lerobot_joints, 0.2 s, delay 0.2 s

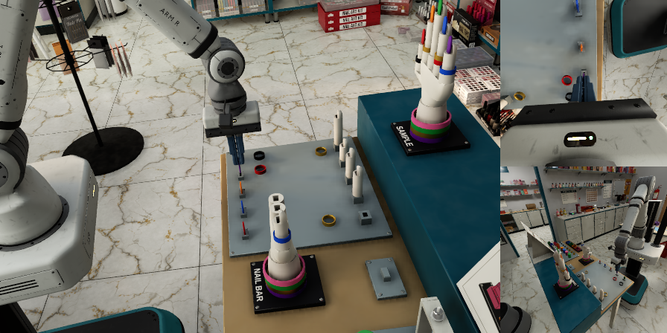R joints -5 23 120 0 37 103, 501 38 57, 0 0 -100, -99 14 0, 1. Torso joints 421. Camera 430 -781 649, 9 79 -60, 97 -20 -12
{"j1.pos": -5.0, "j2.pos": 23.4, "j3.pos": 120.2, "j4.pos": -0.3, "j5.pos": 36.8, "j6.pos": 103.3, "grip.pos": 1, "t1.pos": 421.4}

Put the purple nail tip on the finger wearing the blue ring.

{"j1.pos": 3.2, "j2.pos": 17.5, "j3.pos": 117.4, "j4.pos": -0.3, "j5.pos": 45.3, "j6.pos": 95.0, "grip.pos": 0, "t1.pos": 421.4}
